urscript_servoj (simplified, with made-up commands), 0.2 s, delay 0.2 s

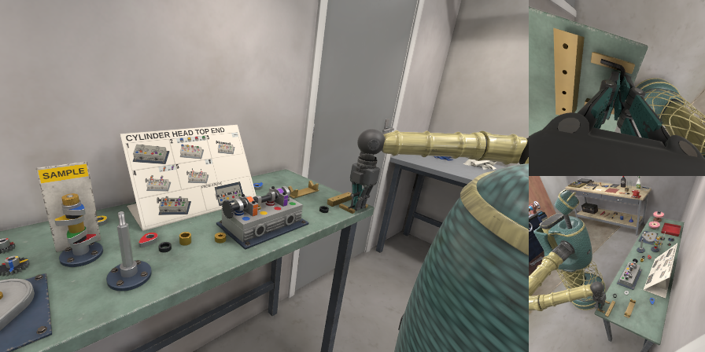R joints 134 79 48 123 97 87 134, 568 -439 21, 2 0 -100, -100 5 -2, 4. Torso joints 532. Base. Camera 90 432 456, 71 -61 -35, -64 -77 5
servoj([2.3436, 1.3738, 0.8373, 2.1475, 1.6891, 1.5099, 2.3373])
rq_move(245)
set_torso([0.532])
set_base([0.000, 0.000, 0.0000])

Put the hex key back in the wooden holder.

servoj([2.3374, 1.3754, 0.8327, 2.1449, 1.6911, 1.5022, 2.3308])
rq_move(255)
set_base([0.000, 0.000, -0.0004])
